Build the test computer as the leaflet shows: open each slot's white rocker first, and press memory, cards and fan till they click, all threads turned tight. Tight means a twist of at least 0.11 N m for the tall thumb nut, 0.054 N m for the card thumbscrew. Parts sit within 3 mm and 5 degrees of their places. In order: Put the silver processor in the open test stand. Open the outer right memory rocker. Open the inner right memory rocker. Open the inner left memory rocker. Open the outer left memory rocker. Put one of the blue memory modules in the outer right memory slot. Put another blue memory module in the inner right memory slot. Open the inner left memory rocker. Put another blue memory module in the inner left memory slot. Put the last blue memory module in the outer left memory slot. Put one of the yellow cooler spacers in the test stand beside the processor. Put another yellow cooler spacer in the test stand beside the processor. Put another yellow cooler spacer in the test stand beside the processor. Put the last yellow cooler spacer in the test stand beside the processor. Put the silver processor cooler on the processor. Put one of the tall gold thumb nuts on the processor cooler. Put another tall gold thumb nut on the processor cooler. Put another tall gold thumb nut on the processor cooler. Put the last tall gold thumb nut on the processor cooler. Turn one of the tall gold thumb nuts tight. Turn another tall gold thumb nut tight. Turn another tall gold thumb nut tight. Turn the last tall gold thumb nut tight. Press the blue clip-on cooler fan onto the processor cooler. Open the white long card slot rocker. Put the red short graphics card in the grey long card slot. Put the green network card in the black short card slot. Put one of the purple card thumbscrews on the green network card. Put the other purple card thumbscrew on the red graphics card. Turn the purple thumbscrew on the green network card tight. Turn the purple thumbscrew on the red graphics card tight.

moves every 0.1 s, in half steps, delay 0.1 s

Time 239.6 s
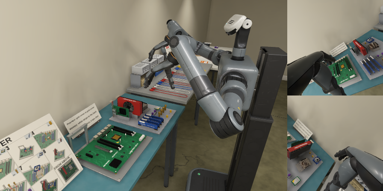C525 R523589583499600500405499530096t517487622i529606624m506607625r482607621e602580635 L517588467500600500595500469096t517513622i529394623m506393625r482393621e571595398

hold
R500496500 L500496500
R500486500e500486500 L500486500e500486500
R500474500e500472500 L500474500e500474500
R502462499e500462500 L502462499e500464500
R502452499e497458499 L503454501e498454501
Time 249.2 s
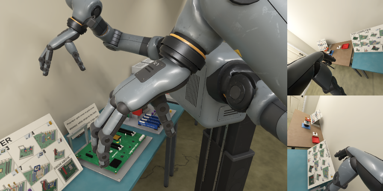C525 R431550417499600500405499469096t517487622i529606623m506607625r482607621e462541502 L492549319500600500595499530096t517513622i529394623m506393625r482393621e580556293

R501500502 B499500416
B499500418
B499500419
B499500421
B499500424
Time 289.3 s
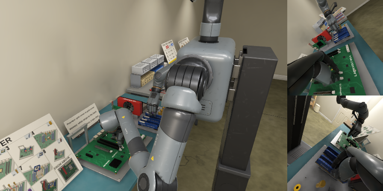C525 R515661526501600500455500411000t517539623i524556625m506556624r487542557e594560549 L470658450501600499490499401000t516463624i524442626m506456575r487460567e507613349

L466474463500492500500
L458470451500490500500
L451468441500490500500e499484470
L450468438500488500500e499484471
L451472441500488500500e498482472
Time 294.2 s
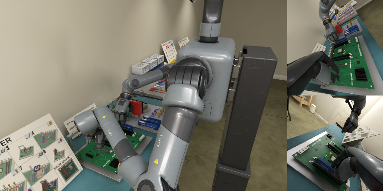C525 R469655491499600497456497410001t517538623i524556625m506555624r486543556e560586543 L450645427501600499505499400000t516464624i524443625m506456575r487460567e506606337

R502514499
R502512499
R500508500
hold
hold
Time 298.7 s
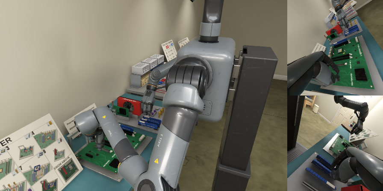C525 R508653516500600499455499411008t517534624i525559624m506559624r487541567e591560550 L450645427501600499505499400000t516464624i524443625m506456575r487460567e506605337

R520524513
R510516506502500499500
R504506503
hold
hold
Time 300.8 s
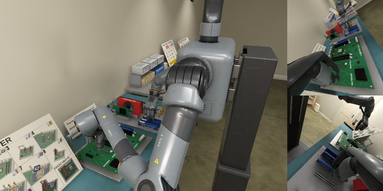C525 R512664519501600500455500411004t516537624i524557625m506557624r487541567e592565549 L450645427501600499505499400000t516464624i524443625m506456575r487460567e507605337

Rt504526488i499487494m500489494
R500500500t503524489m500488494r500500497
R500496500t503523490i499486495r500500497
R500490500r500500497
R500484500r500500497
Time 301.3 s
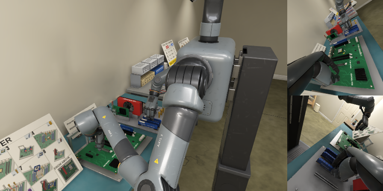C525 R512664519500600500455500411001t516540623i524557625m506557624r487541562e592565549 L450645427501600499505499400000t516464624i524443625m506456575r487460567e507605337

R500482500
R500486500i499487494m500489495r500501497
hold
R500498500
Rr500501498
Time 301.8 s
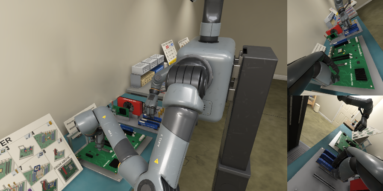C525 R512661519501600500455500411001t516540623i524557624m506557624r487542558e593563549 L450645427501600499505499400000t516464624i524443625m506456575r487460567e507605337

hold
hold
R500470500
R500438500
R500420500
R499418498
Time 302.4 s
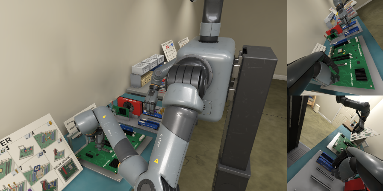C525 R512652520500600500455500411001t516540623i524557624m506557624r486542556e594557550 L450645427501600499505499400000t516464624i524443625m506456575r487460567e507605337

R498428496
R496442495
R490454494
R484462490
R476470483
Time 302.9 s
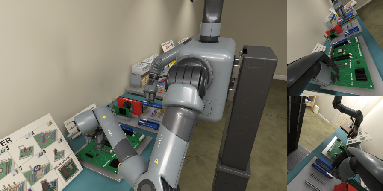C525 R510635518500600500455500411001t516540623i524557624m506557624r486542556e594543550 L450645427501600499505499400000t516464624i524443625m506456575r487460567e507605337

R471476481
R466484476
R464494473
R459504471502500499500
R453510467e459558507
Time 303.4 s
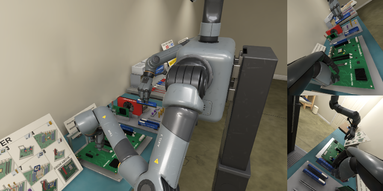C525 R502631512501600500455501411001t516540623i524557624m506557624r486542556e591549551 L450645427501600499505499400000t516464624i524443625m506456575r487460567e507605337

R445518460500500500500
R437526453
R429536446
R423542442
R424544444
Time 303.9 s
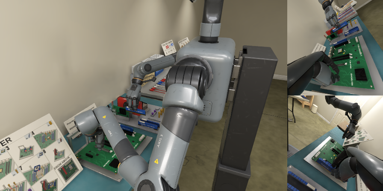C525 R485638500502600501456502410001t516540623i524557624m506557624r486542556e576569551 L450645427501600499505499400000t516464624i524443625m506456575r487460567e506606337

R428542448503500501500
R444538458
R458534469
R472532480
R483532488
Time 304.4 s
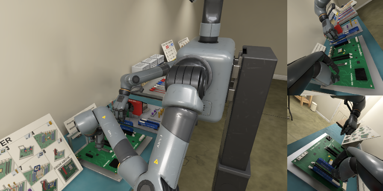C525 R468649488502600502456503410001t516540623i524557624m506557624r486542556e558584544 L450645427501600499505499400000t516464624i524443625m506456575r487460567e506606337

R493532495
R497528499
R500516500
hold
hold
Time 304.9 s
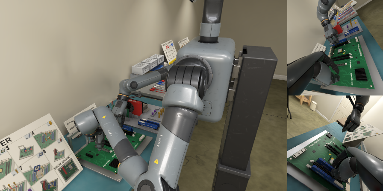C525 R467655487502600502456503410001t516540623i524557624m506557624r486542556e555588541 L450645427501600499505499400000t516464624i524443625m506456575r487460567e506606337

hold
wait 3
R503508501499500503500
R503514501495500504500
R503516501497500504500
R500512500
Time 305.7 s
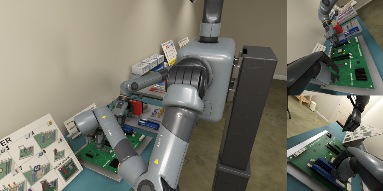C525 R467657487500600500456500410001t516540623i524557624m506557624r486542556e556588541 L450645427501600499505499400000t516464624i524443625m506456575r487460567e506606337

R500508500
hold
hold
hold
R501508502
R501518502
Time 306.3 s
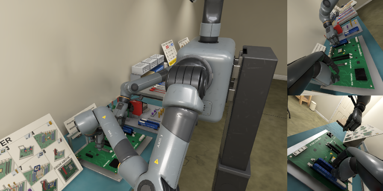C525 R467659487499600501456500410000t516540623i524557624m506557624r486542556e557589541 L450645427501600499505499400000t516464624i524443625m506456575r487460567e506606337

R502522504t504522491i499486494m500488494
R504526505
R504528505
Rt504523489i499487495
R504526507
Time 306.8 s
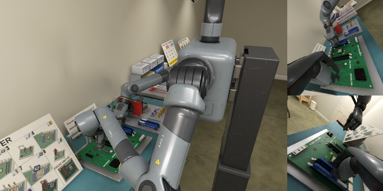C525 R467660487498600501456500410000t516540623i524557624m506557624r486542556e556590540 L451645427500600499505499400000t516464624i524443625m506456575r487460567e506605337

R504526509
hold
R505522506
R505508506
R503494505
R502490504
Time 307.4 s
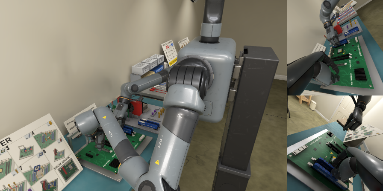C525 R467660487498600501456500410000t516541622i524557625m506557624r486542556e556590540 L451645427501600499505499400000t516464624i524443625m506456575r487460567e507606337

hold
hold
hold
hold
R504500503
R504510503
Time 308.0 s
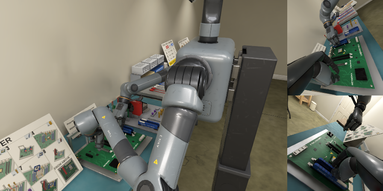C525 R467659487499600501456500410000t516541622i524558625m506557624r486542556e557589540 L450645427501600499505499400000t516464624i524443625m506456575r487460567e506606337

R504518503
R504526503
hold
R504526505
hold
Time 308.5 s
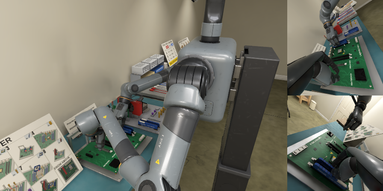C525 R467660487498600501456500410000t516541622i524557625m506557624r486542556e556590540 L451645427500600499505499400000t516464624i524443625m506456575r487460567e506605337

R504526507
hold
hold
R502526504
R501526502
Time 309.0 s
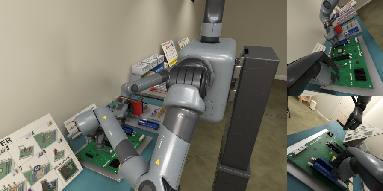C525 R467660487498600501456500410000t516541622i524557625m506557624r486542556e556590540 L451645427500600499505499400000t516464624i524443625m506456575r487460567e506606337

hold
R501524502
R502510504
R503494505
R502492504
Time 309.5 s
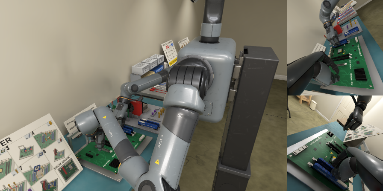C525 R467660487499600501456501410000t516541622i524557625m506557624r486542556e556590540 L451645427501600499505499400000t516464624i524443625m506456575r487460567e506606337

R502492504
R504492503
hold
R502492504 L503500501
hold
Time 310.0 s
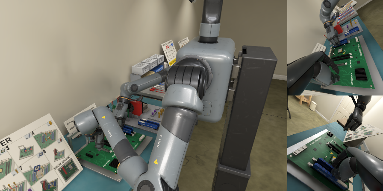C525 R467659487499600501456500410000t516541622i524557625m506557624r486542556e557590540 L450645427501600499505499400000t516464624i524443625m506456575r487460567e506606337

Rt503517493i499490496m500491496
Rt501506498i500496499m500497499
Rt500499500i500501500m500501500
Rt500498500i500501500
Rt500497500i500502500m500502500
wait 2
Rt500496500m500500499
R502490504m500499499
R502474504t500495501m500499500
R504456505
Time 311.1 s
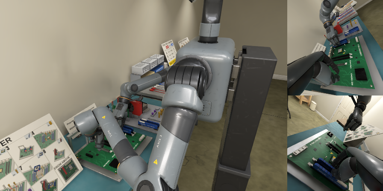C525 R467659487500600501456501410003t516540622i525560625m506560624r486542556e557589540 L450645427501600499505499400000t516464624i524443625m506456575r487460567e506606337

R516458510t500495500r500500501
R525474515t500498500r500499505
R535486521t501499501i500499500r500498506
R544494525499500498500t501499501r500498507e539472521 L499500498
R560496535r500499505
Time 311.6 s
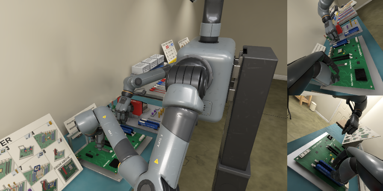C525 R472651490499600501455500410008t516535623i525560625m506559624r487541561e563585544 L451645427501600499505499400000t516464624i524443625m506456575r487460567e506606337

R576500545r500500504
R585502552499500498500
R587504551
R581506547
R570510544 L498500501
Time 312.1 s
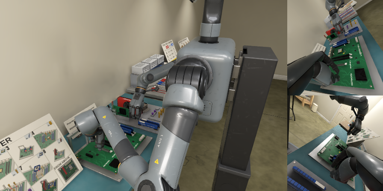C525 R493651503500600500455500410009t517534623i525559625m506559624r487540566e581572550 L451645427501600499505499400000t516464624i524443625m506456575r487460567e507606337

R554512534
R541514525
R528520517
R520524513
R510516506499500498500
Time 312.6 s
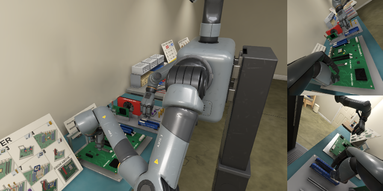C525 R507655511500600500455500410009t517534623i525559625m506559624r487540566e590563550 L450645427501600499505499400000t516464624i524443625m506456575r487460567e506606337

hold
R500500500
hold
hold
R500516500t500497500i500503499m500503500
R499532498
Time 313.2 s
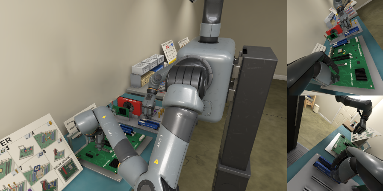C525 R508657512501600499455500410009t517534623i525559625m506559624r487540566e591563550 L450645427501600499505499400000t516464624i524443625m506456575r487460567e506606337

R499536498i500503500m500503500
R500530500
R502516499
hold
R503506501
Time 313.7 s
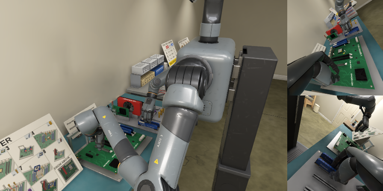C525 R508664511500600499456499410014t517531623i525563625m506561624r487540566e590569549 L450645427501600499505499400000t516464624i524443625m506456575r487460567e506606337

Rm500502501
Rt500502500i500497500m500499501
Rt500504500i499495500m500497501
Rt500504500i499494500m500497501
Rt500504500i499494500m500497501
Rt500504500i499494500m500497501
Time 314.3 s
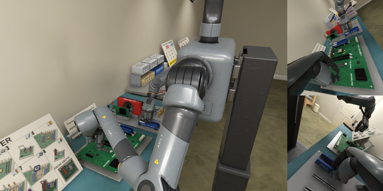C525 R508664511500600499455499410007t517534623i525558625m506557624r487540566e590569549 L450645427501600499505499400000t516464624i524443625m506456575r487460567e506606337

Rt500501500i500498500m500501501
Rt501509497i500495498m500497498r500500499
Rt502519492i499491495m500493495r500500497
R503504501t503525489i499488494m500490494
R503498501t503523490r500500497
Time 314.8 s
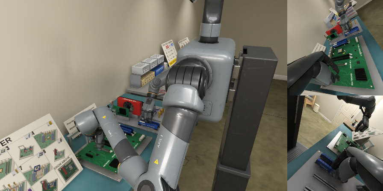C525 R508664511500600499456499410002t517537623i524555625m506555623r487540565e590569549 L450645427501600499505499400000t516464624i524443625m506456575r487460567e506606337

R503490501i499487495m500489496r500500497
R500484500
R500482500m500489495r500500497
R500488500
Rr500501497
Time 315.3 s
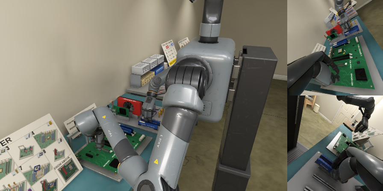C525 R508661511501600499456500410001t517538623i524555625m506555624r487540561e590567549 L450645427501600499505499400000t516464624i524443625m506456575r487460567e506606337

hold
hold
Rr500501498
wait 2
R496482497
R493466495
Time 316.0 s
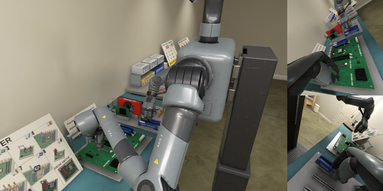C525 R508661511501600500455500410001t517538623i524555625m506555624r486542556e590567549 L450645427501600499505499400000t516464624i524443625m506456575r487460567e506606337

R488464488
R482468482
R476472478498500501500
R470478475
R465482468
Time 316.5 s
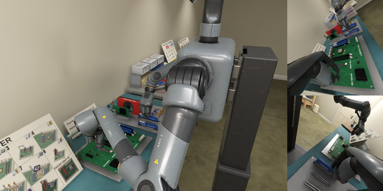C525 R504652508500600499455500410001t517538623i524555625m506555624r486542556e589564550 L450645427501600499505499400000t516464624i524443625m506456575r487460567e506606337

R459484462
R452486452499500503500
R445490447
R435494440499498503500e439548490
R428496435496498502500
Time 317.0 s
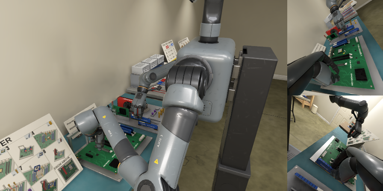C525 R492648497499600499456499410001t517538623i524555625m506555624r486542556e580574549 L450645427501600499505499400000t516464624i524443625m506456575r487460567e506606337

R425496432
R426498431499500503500
R426498429
R428500430497500504500
R433502435
